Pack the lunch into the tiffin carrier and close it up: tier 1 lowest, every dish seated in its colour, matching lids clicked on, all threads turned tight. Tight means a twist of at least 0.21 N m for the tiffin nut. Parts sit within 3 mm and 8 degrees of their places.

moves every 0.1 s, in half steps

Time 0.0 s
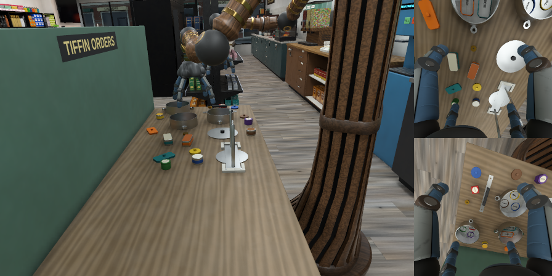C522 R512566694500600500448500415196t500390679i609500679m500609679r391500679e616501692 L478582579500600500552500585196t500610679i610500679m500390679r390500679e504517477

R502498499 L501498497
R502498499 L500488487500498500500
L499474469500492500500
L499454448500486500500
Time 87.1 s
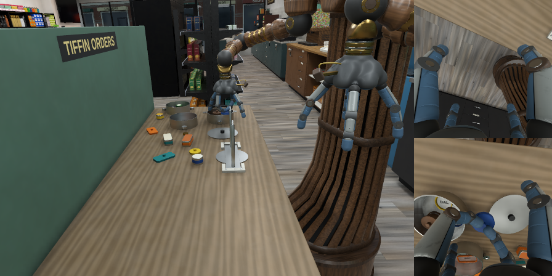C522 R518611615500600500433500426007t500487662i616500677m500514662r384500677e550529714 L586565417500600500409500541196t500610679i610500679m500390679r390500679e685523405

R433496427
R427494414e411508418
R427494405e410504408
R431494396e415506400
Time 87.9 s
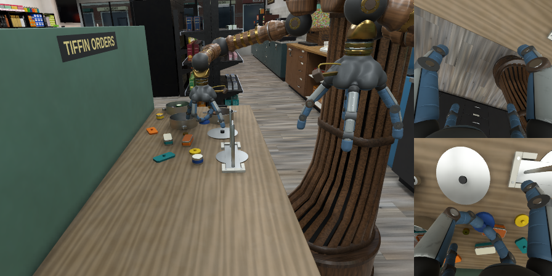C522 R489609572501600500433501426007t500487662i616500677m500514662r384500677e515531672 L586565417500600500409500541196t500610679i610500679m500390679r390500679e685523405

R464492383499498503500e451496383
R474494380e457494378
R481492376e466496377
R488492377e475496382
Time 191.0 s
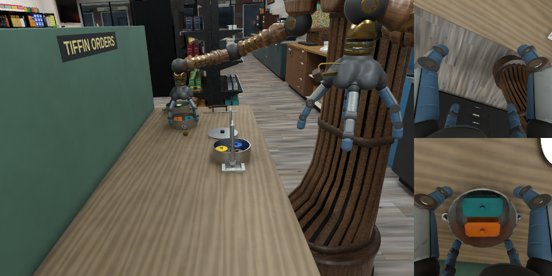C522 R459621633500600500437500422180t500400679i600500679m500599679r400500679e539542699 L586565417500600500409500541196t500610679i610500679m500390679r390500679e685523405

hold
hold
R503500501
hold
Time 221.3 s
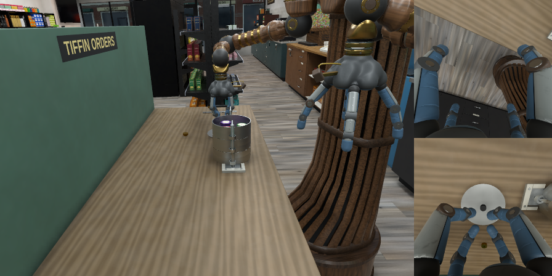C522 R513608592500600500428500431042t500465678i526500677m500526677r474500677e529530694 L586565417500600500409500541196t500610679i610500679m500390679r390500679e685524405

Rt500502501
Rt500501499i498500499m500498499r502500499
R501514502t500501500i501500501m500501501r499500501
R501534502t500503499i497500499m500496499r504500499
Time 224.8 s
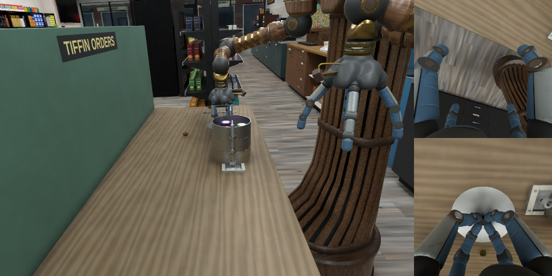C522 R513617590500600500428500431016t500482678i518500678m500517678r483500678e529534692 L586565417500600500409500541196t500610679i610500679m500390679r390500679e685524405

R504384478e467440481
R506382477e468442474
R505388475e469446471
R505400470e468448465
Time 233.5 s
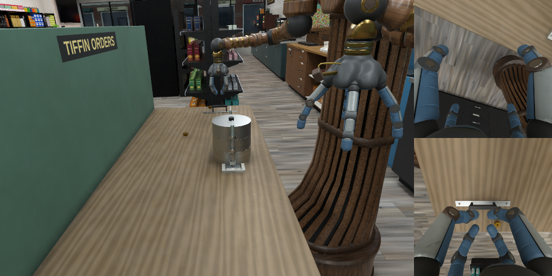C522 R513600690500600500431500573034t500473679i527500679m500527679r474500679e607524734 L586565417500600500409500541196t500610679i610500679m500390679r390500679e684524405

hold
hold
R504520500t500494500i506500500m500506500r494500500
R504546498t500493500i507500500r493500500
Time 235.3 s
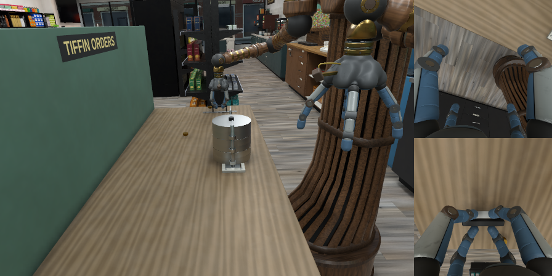C522 R513622690500600500431500573039t500471679i530500679m500529679r471500679e607536731 L586565417500600500409500541196t500610679i610500679m500390679r390500679e684524405

Ri495500500m500495500r505500500
Rt500504500i495500500m500495500r505500500
Rt500505500i495500500m500495500r506500500
Ri495500500m500495500r506500500
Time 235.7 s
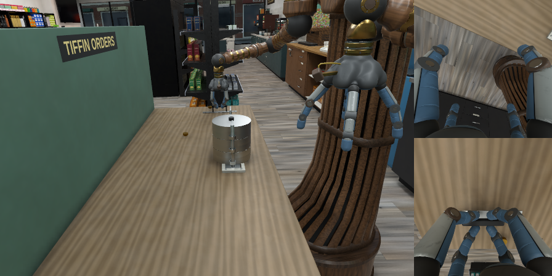C522 R513622690500600500431500573029t500476679i524500679m500524679r476500679e607536731 L585565417500600500409500541196t500610679i610500679m500390679r390500679e684524405

Rt500499500i495500500m500499500r501500500
Rt500503498i496500498m500495497r506499497
Rt500509495i489500493m501487492r514499492
Rt500515493i482501489m501479489r521499488
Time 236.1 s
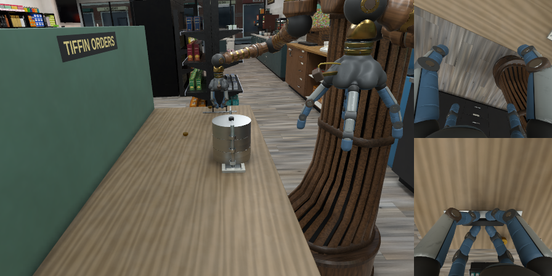C522 R513622689500600500431500573024t500478678i521499678m499521678r479501679e607536731 L585565417500600500409500541196t500610679i610500679m500390679r390500679e684524405

Rt500513494i484502491m502482491
Rt500509496i489504495m503489495r514495493
Ri490506495m505490495r511492494
Ri490507495r511491494
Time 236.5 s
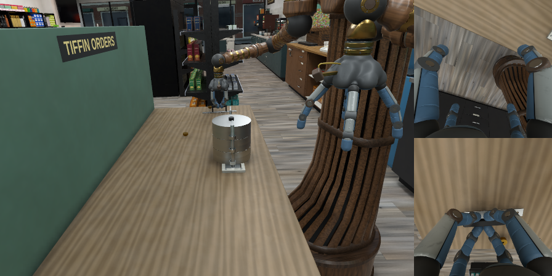C522 R513622690500600500431500573019t500480678i519496677m497518677r482504677e607536731 L586565417500600500409500541196t500610679i610500679m500390679r390500679e684524405

Rr512490494
R502486499
R502468499t500509495i490508495m506490495r512489494
R502450490500498500500
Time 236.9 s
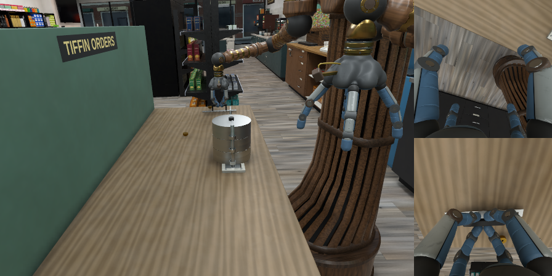C522 R513620689500600500431500573019t500480678i519497677m497518677r482504678e607534732 L585565417500600500409500541196t500610679i610500679m500390679r390500679e684524405

R503436476500494500500i490509494m507490495r512488493
R503438455500488500500t500511494i487509493m508488494r514487492e479468507
R504450432498482501500t500512493i485510491m508486492r516487490e465474503
R505460411500478500500t500514492i484510491m508484491r518486489e453482500
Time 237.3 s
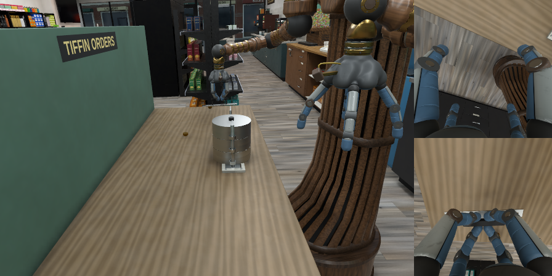C522 R514607680499600500425500566019t500480678i519497677m497518677r482503678e603529733 L586565417500600500409500541196t500610679i610500679m500390679r390500679e684524405

R506460392499474498500e434488495
R506458381499470498500m509484491r518485489e416490488
R507458378500468500500i484511491e410490485
R507458378497468499500e401490476
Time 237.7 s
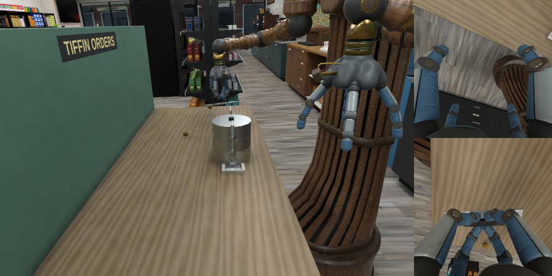C522 R514599655500600501413499549018t500480678i518497677m497518677r482503678e586526731 L585565417500600500409500541196t500610679i610500679m500390679r390500679e684524405

R507458378497468499500e391488466
R507456378497468499500i484512490m510485491e387488459
R507458378497468499500e382490445
R506458376499468498500e375484436
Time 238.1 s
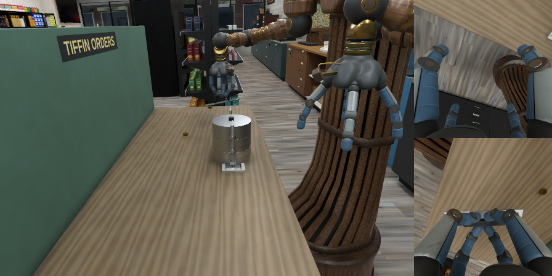C522 R516590628500600500403500526018t500480678i518497677m497518677r482503678e561523721 L585565417500600500409500541196t500610679i610500679m500390679r390500679e685524405

R507458378500468500500t499513492i484513490m511485491e375480424
R507458378498468501500e383486413
R507458378497468499500e389484403
R506458381497468499500t499513492i484514490m512484491e396476399
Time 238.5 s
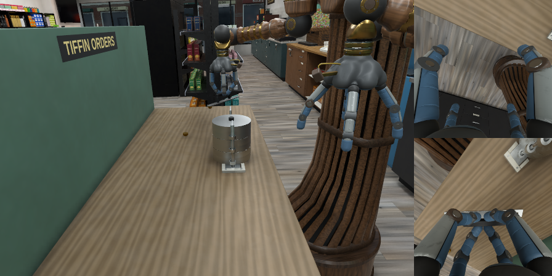C522 R517580600501600500400501501018t500480677i518498677m497518677r482503678e534518702 L585565417500600500409500541196t500610679i610500679m500390679r390500679e685524405

R508458380497468499500e404472393
R507456378497470499500
R505456379497470499500t499513492m513484490
R506460381498468501500
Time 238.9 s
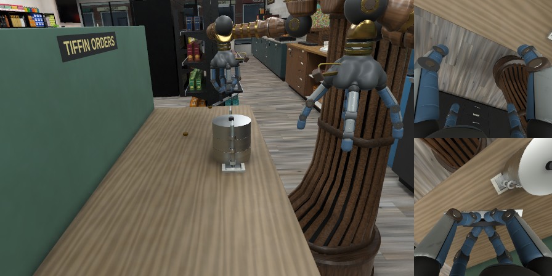C522 R518571573501600500403501478018t500480677i518498677m497518677r482503678e514513676 L586565417500600500409500541196t500610679i610500679m500390679r390500679e685524405

R506464381498468501500e443474369
R508470380497468499500e454476368
R507478378497468499500e463486372
R506484381498468501500t499514492m514484490e472490376
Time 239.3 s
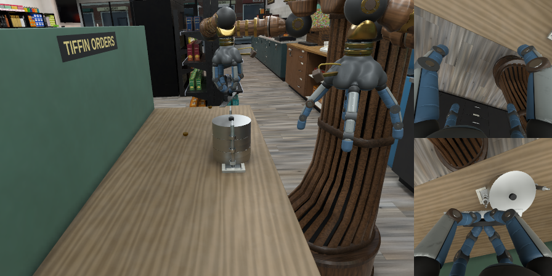C522 R519565545502600500411502454018t500480677i518498677m497518677r482503678e503508648 L586565417500600500409500541196t500610679i610500679m500390679r390500679e685524405

R507484390498470501500t499514492e482490382
R505486409498476501500t499514492e491490403
R504492432498482501500t499514492e495494432
R502494461498488501500t499514492e498496458
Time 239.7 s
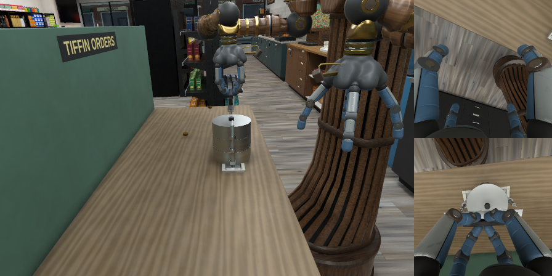C522 R520563524502600501421503438018t500481677i519498677m498518677r482504678e500505625 L586565416500600500409500541196t500610679i610500679m500390679r390500679e685524405

R501496488t499514492
R501498502t499514492
Rt499514492
Rt499514492
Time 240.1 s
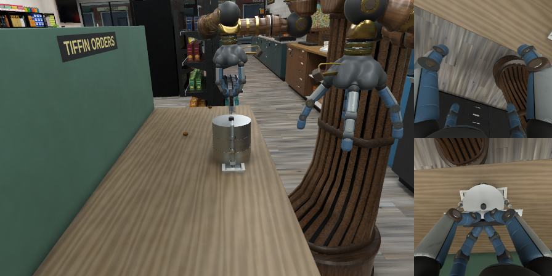C522 R520563522502600501423502437018t500481677i519498677m498518677r482504678e500505623 L586565417500600500409500541196t500610679i610500679m500390679r390500679e685524405

R502496504498500501500t499514492
Rt499514492
R502498504t499514492
Rt499514492
Rt499514492
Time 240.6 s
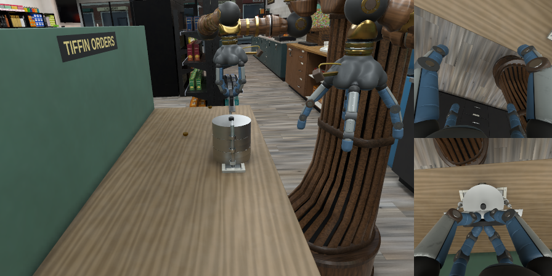C522 R520563522502600500423501437018t500481677i519498677m498518677r482504678e500505624 L586565417500600500409500541196t500610679i610500679m500390679r390500679e685524405

R500498504t499514492
R501498506t499514492
Rt499514492
Rt499514492
Rt499514492
R501500502t498514492
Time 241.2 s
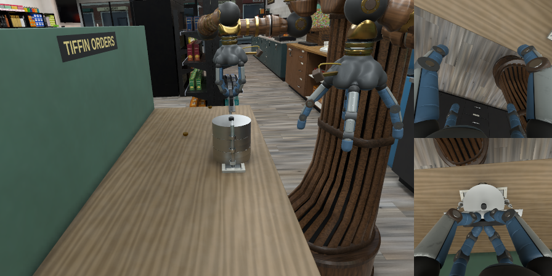C522 R520563523502600500423501437018t500481677i519498677m498518677r482504678e500505624 L586565417500600500409500541196t500610679i610500679m500390679r390500679e685524405

R501518502500498500500t498514492
R501536502t498514492
R501540502497498499500t498514492
R502534504t498514492
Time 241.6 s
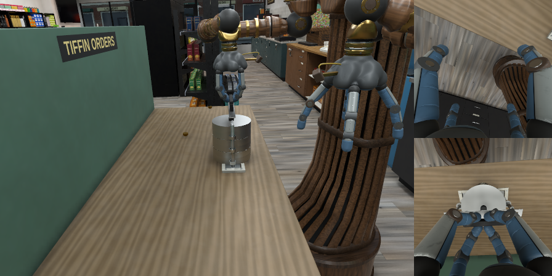C522 R520569522502600500424501435018t500481677i519498677m498518677r482504678e501510625 L586565417500600500409500541196t500610679i610500679m500390679r390500679e685524405

R502524504t498514492
R502514504t498514492
R501506502t498514492
Rt498514492e500494496
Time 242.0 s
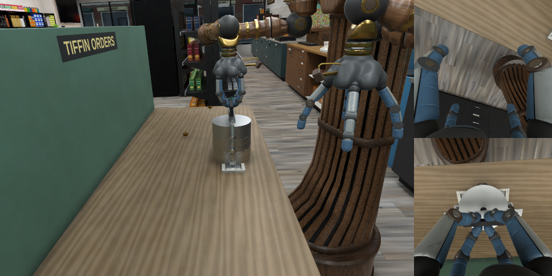C522 R520574522502600499424501435018t500481677i519498677m498518677r482504677e501512625 L586565417500600500409500541196t500610679i610500679m500390679r390500679e685524405

Rt498514492
Rt498514492
Rt498514492
Rt498514492
Rt498514492
R504496503t498514492
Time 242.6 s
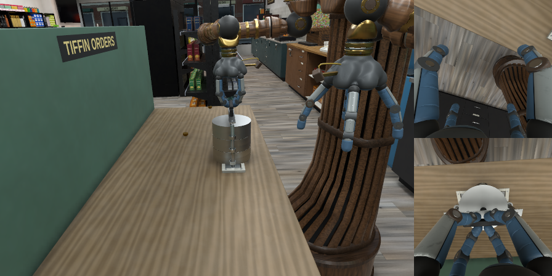C522 R520574522502600499424501435018t500481677i519498677m498518677r482504677e501511625 L586565417500600500409500541196t500610679i610500679m500390679r390500679e685524405

Rt498514492
Rt498514492
Rt498514492
Rt498514492
R501502502t498514492
R501508502t498514492
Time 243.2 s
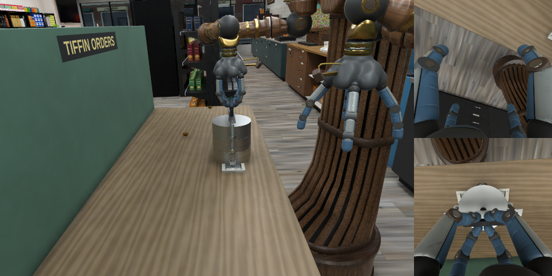C522 R520574522502600499424501435018t500481677i519498677m498518677r482504677e501511625 L586565417500600500409500541196t500610679i610500679m500390679r390500679e685524405

R502512504t498514492
R502512504t498514492
R502508504t498514492
Rt498514492
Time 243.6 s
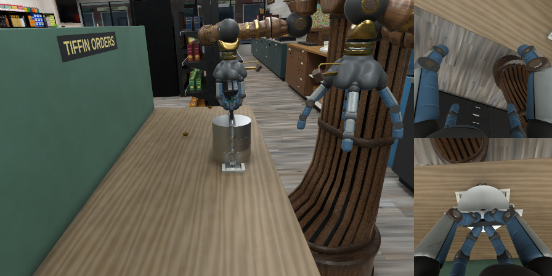C522 R520577522502600499424501435018t500480677i519498677m498518677r482504677e501513625 L586565417500600500409500541196t500610679i610500679m500390679r390500679e685524405

Rt498514492
Rt498514492
Rt498514492
R501500502t499507496i491504495m504492495r509496495
Rt500501500i499500500m500499500r501500500
Rt500499500i501500500m500501500r499500500
Rt500498500i502501500m501502500r498499500
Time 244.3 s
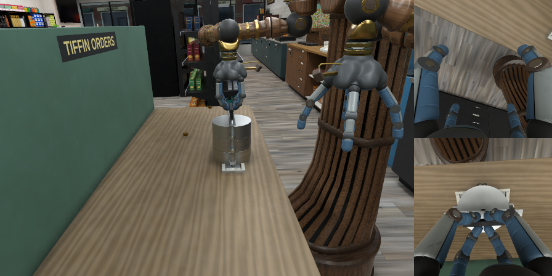C522 R520577522502600499424501435020t500480678i519497677m496519677r481505678e501513625 L586565417500600500409500541196t500610679i610500679m500390679r390500679e685524405

Rt500498500i503501500m502502500
Rt500497500i503501500m502503500r497499500
R502498504t500491500i510502501m502510501r489497500
Rt500489501i512503502m502511501r488496501
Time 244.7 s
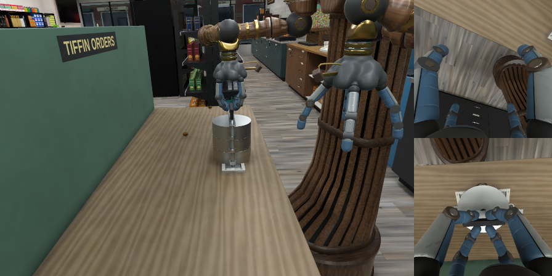C522 R520577522502600499424501435034t500472678i526498677m498526678r474503678e501513625 L586565417500600500409500541196t500610679i610500679m500390679r390500679e685524405

Rt500493501i509503501m502508501r491497501
Rt500498501i503502501r497498501
hold
hold
hold
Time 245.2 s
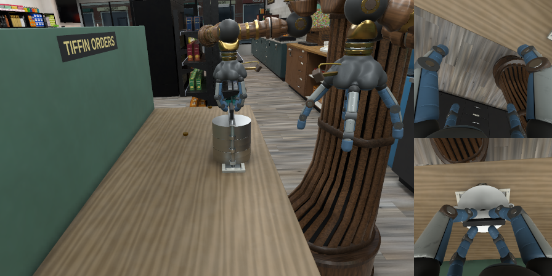C522 R520577522502600499424501435044t500468679i531500679m500531678r469500679e501513625 L586565417500600500409500541196t500610679i610500679m500390679r390500679e685524405

R501478502
R502454504
R498436508501498502500e498462496
R491428516501496502500e498454505
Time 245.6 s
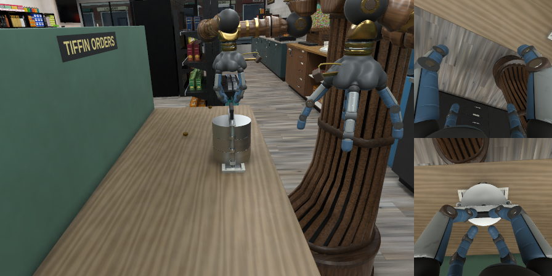C522 R519566523501600500424501435044t500468679i531500679m500531678r469500679e501509625 L586565417500600500409500541196t500610679i610500679m500390679r390500679e685524405

R480434531500494500500
R469448544500492500500
R458472557500490500500
R453498561502488499500
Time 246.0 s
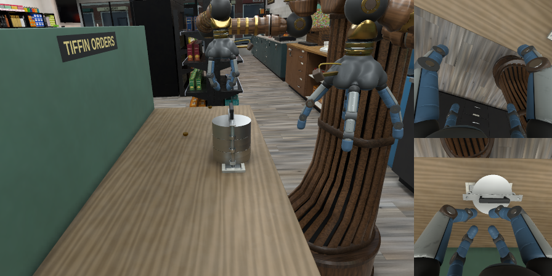C522 R511558533501600499429500430044t500468679i531500679m500531678r469500679e501503634 L586565417500600500409500541196t500610679i610500679m500390679r390500679e685524405

R451526565502488499500e508520562
R448550569500486500500e511528567 Le497502499
R443568576501484502500e515536571
R437576581501484502500e520544575
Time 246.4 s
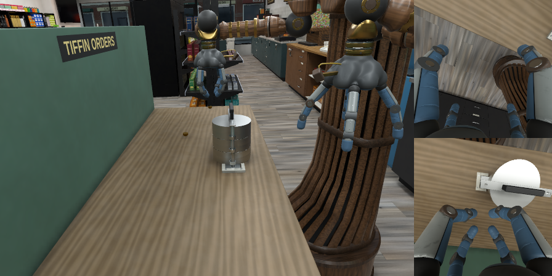C522 R499570548502600500437501422044t500468679i531500679m500531678r469500679e504509650 L586565417500600500409500541196t500610679i610500679m500390679r390500679e685524405

R434578585499484503500e525544575
R434578585499484503500e527542572
R436578584501484502500e528538565
R436578584501484502500e528534556
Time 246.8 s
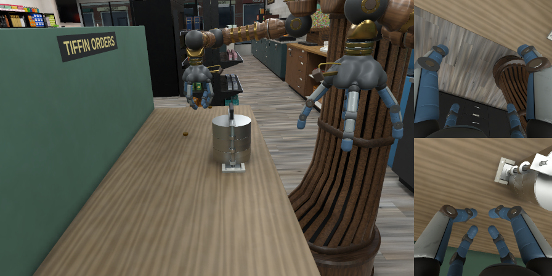C522 R484587567501600500448501415044t500468679i531500679m500531678r469500679e510519666 L586565417500600500409500541196t500610679i610500679m500390679r390500679e685524405

R434578585501484502500e527530551
R436576584499484503500
R441572580499484503500
R446566572501486502500
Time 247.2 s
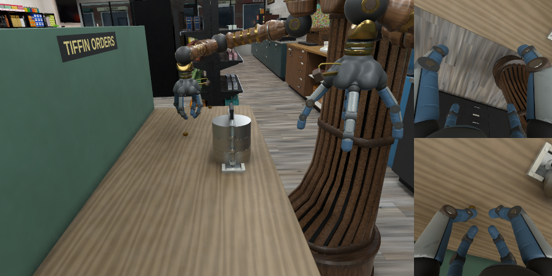C522 R470604584501600500459500409044t500468679i531500679m500531678r469500679e516526677 L586565417500600500409500541196t500610679i610500679m500390679r390500679e685524405

R457550555501490502500e514516517
R471534538499492503500e508506511
R486516521e503500505
Re499502498
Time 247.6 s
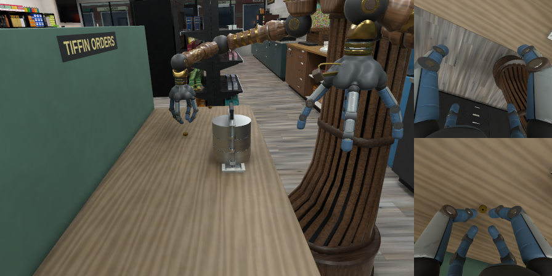C522 R464611591501600499464500407044t500468679i531500679m500531678r469500679e519528680 L586565417500600500409500541196t500610679i610500679m500390679r390500679e685524405

R501498502501500502500
hold
hold
hold
hold
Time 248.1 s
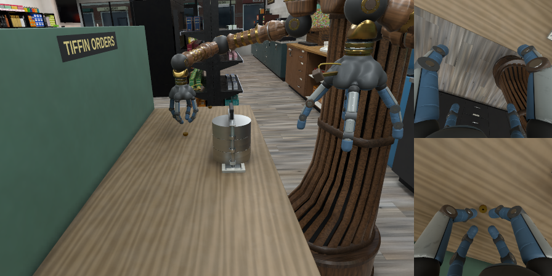C522 R464611591500600500464500407044t500468679i531500679m500531678r469500679e519528680 L586565417500600500409500541196t500610679i610500679m500390679r390500679e685524405

R503518501t500499500i501500500m500502500r499500500
R503538501
R501554502
R501558502i501500500r499500500
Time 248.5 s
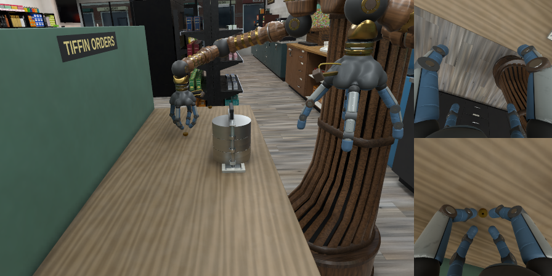C522 R464618591500600500464500407046t500467679i532500679m500533678r468500679e519533679 L586565417500600500409500541196t500610679i610500679m500390679r390500679e685524405

R501552502
R502540504e500516491
R502526504
R503516501
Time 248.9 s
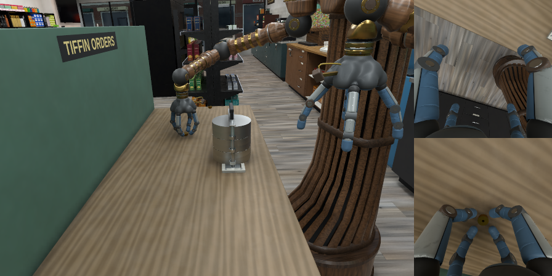C522 R464628591500600500464500407047t500467679i533500679m500533679r467500679e520537677 L586565417500600500409500541196t500610679i610500679m500390679r390500679e685524405

R503510501
hold
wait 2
Rt500505500i495500500m500496500r505500500
hold
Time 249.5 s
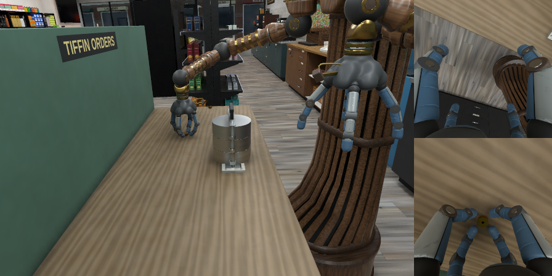C522 R464629591500600500464500407045t500468679i532500679m500532679r468500679e520538677 L586565417500600500409500541196t500610679i610500679m500390679r390500679e685524405

Rt500505500i495500500m500496500r505500500
Rt500505500i495500500m500496500r505500500
Rt500505500i495500500m500496500r505500500
Rt500505500i495500500m500496500r505500500
